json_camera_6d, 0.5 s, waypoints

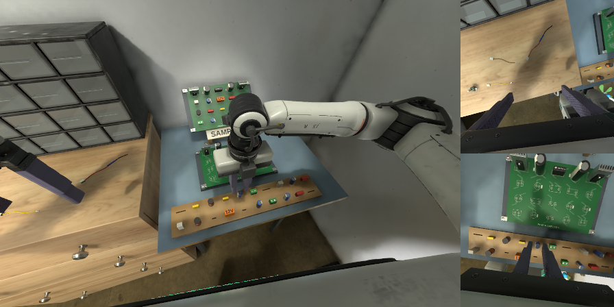R 28 103 464, -1 65 76, 96 -20 18, 26. L -383 94 306, 0 66 75, 99 -10 9, 128. Base. Head -8 49. Camera 1329, 0 -66 -75
{"right": {"position": [0.028, 0.103, 0.464], "rotation": [-0.268, -0.733, 0.625, 0.963, -0.200, 0.178], "gripper": 0.026}, "left": {"position": [-0.383, 0.094, 0.306], "rotation": [-0.137, -0.748, 0.650, 0.991, -0.103, 0.091], "gripper": 0.128}, "base": [0.000, 0.000, 0.000], "head": [-0.140, 0.854]}

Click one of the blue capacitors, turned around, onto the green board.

{"right": {"position": [0.031, 0.113, 0.469], "rotation": [-0.271, -0.722, 0.637, 0.963, -0.204, 0.178], "gripper": 0.026}, "left": {"position": [-0.383, 0.094, 0.307], "rotation": [-0.137, -0.746, 0.651, 0.991, -0.106, 0.086], "gripper": 0.128}, "base": [0.000, 0.000, 0.000], "head": [-0.140, 0.854]}
